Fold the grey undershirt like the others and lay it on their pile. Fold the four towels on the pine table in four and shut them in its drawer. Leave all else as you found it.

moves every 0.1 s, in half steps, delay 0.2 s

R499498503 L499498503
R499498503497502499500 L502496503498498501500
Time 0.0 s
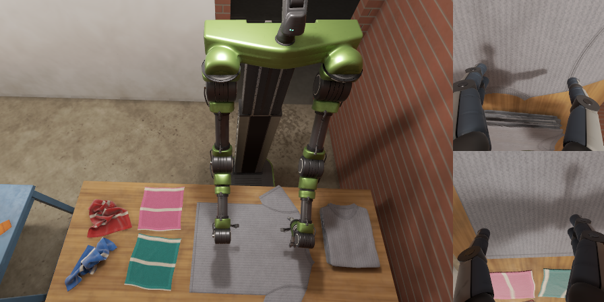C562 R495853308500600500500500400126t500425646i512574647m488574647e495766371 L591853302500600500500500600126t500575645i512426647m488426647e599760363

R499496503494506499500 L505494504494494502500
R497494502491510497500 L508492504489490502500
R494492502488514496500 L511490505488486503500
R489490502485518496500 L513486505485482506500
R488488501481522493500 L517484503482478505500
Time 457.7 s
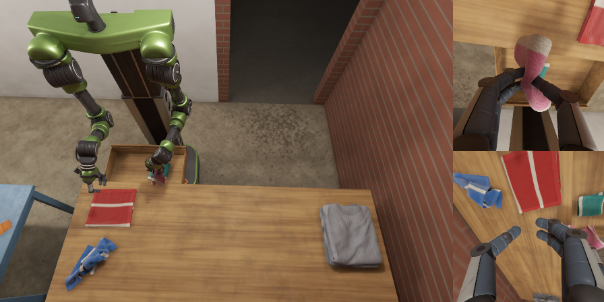C562 R337796351500598479519521596024t500479645i512520646m488520647e320791450 L394839390492600500400492498003t500510645i512490646m488491645e435788475

L449514578500504514500
L447516568500504514500
L446520559500502514500
L442524549498502516500
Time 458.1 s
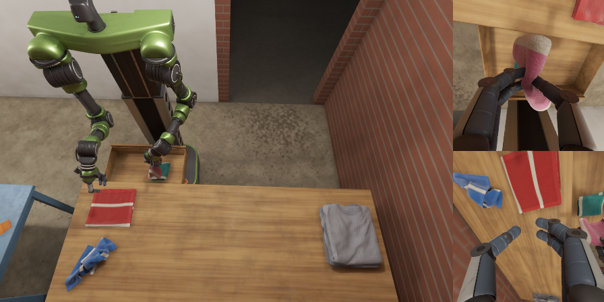C562 R337796351500598479519521596024t500479645i512520646m488520647e320791450 L387840404485599500401485500003t500510645i512490646m488491645e442784485

L439528541500502517500
L434536538500502517500
L430542533500500517500
L428548529498500516500
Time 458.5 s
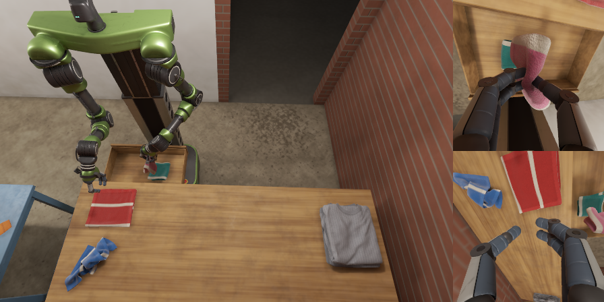C562 R337796351500598479519521596024t500479645i512520646m488520647e320791450 L377844413477597500403477502003t500511645i512490645m488491645e451782486

L428552525500500517500
L431556520500500517500
L434558516500500517500
L442558510500500514500
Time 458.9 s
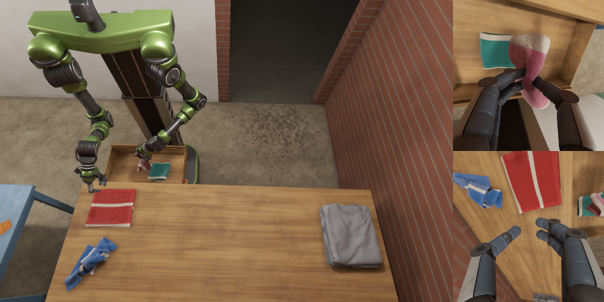C562 R337796351500598479519521596024t500479645i512520646m488520647e320791450 L365852418468595500405468502003t500511645i512490645m488491645e455783480

L448554506499500513500
L459550504499500513500
L466546504500500510500
L473540504498500508500
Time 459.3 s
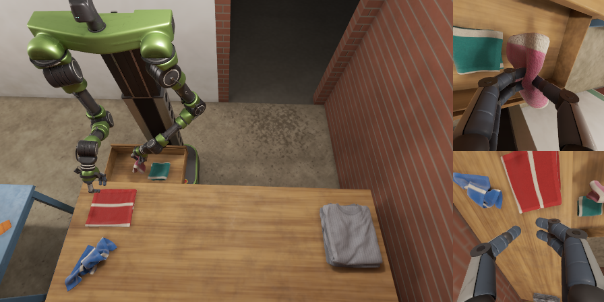C562 R337796351500598479519521596024t500479645i512520646m488520647e320791450 L354862420460592500408460502003t500511645i512491645m488491645e453786472

L481532503500500507500
L488518501
L494508502
hold
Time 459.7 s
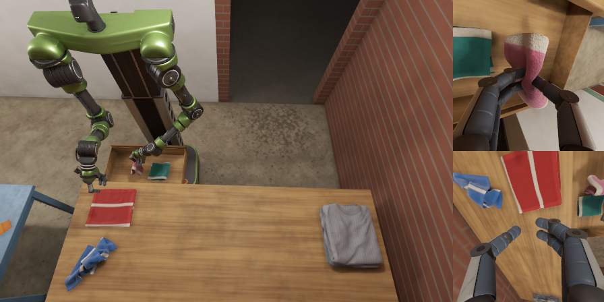C562 R337796351500598479519521596024t500479645i512520646m488520647e320791450 L349869420456590499410456502003t500511645i512491645m488491645e450788468

hold
hold
hold
hold
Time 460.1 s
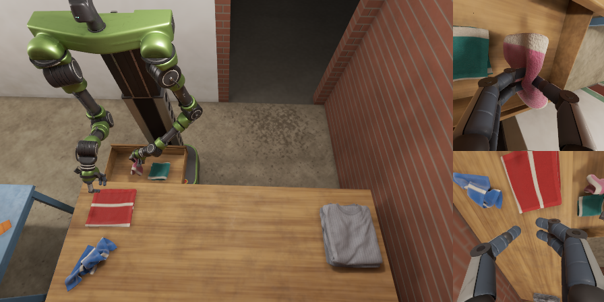C562 R337796351500598479519521596024t500479645i512520646m488520647e320791450 L348871420455589499411455502003t500511645i512491645m488491645e449788467

hold
L499498503
hold
hold
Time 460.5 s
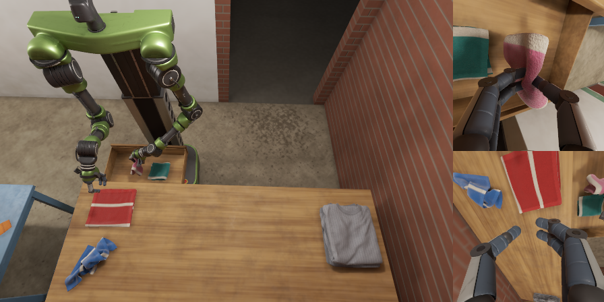C562 R337796351500598479519521596024t500479645i512520646m488520647e320791450 L348871420455589499411455502003t500511645i512491645m488491645e449788467

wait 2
L506504501499500503500
L510510500
L518518502499500506500
L523522501499500506500
L530526501498500508500
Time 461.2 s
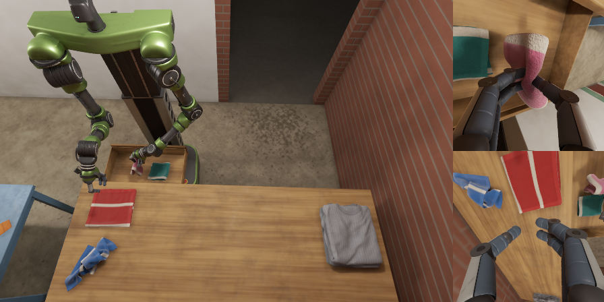C562 R337796351500598479519521596024t500479645i512520646m488520647e320791450 L349871420454589499411454502003t500511645i512491645m488491645e449788467

L534528501500500510500
L539532500498500511500
L542532501500500510500
L543530502498500508500
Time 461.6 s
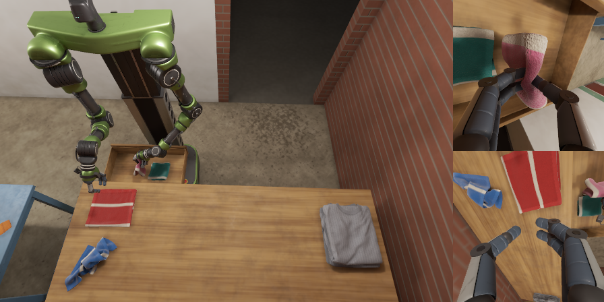C562 R337796351500598479519521596024t500479645i512520646m488520647e320791450 L353875420450587499413450503003t500511645i512491645m488491645e449788469

L544528504
L544526504499500506500
L546526503
L546526503
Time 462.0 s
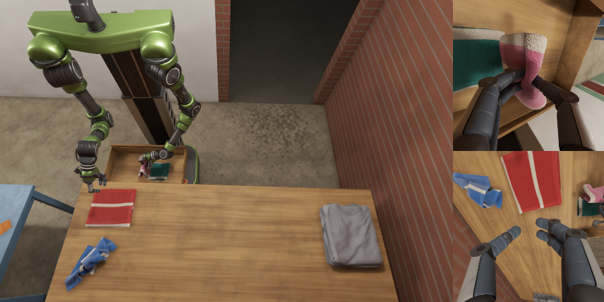C562 R337796351500598479519521596024t500479645i512520646m488520647e320791450 L360881420446584499416446503003t500511645i512491645m488491645e446788472

L544526501499500503500
L546524500
L546526500
L544526501
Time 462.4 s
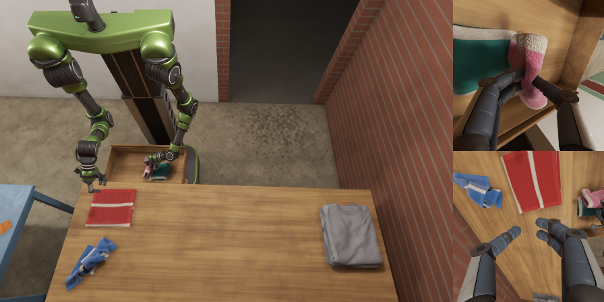C562 R337796351500598479519521596024t500479645i512520646m488520647e320791450 L368885421444583498417444503003t500511645i512491645m488491645e442788475

L543528502
L541530504
L540532502
L537534501501502497500
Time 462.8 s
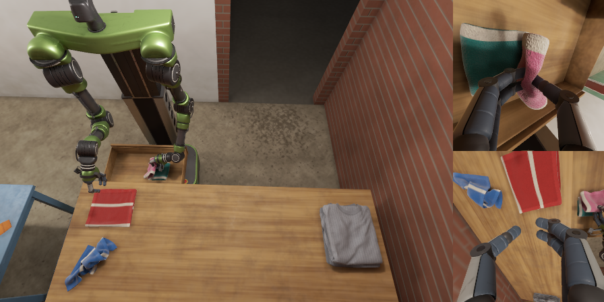C562 R337796351500598479519521596024t500479645i512520646m488520647e320791450 L376889421443582498418443503003t500511645i512491645m488491645e436788475

L536534503
L532532500501500497500
L526528502501500497500
L520524501499500496500
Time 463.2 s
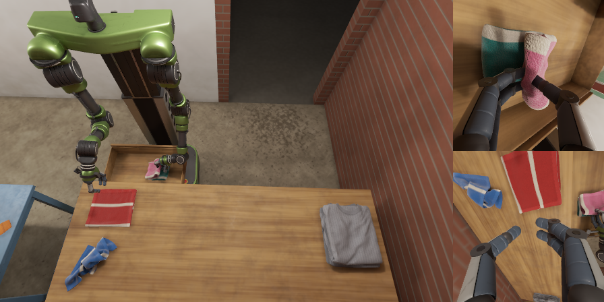C562 R337796351500598479519521596024t500479645i512520646m488520647e320791450 L382895421444583499417444503003t500511645i512491645m488491645e432789471

L514518503
L508512502501500497500
hold
hold
